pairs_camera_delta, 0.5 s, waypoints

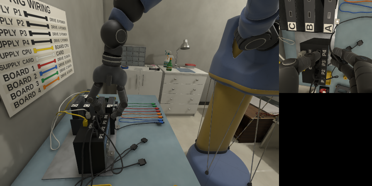R -120 68 468, -18 90 39, 98 12 16, 29, tips 0 -25 177, 15 29 179, -15 25 177. Base. Camera 1231, 7 -91 -41

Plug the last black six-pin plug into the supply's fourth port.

position x=+1 y=+5 z=+2 grip=-4 thumb thumb_x=+0 thumb_y=-1 thumb_z=+0 index index_x=+0 index_y=-11 index_z=-2 middle middle_x=+0 middle_y=+3 middle_z=+1 | base forward=+0 left=+0 turn_left=+0.0
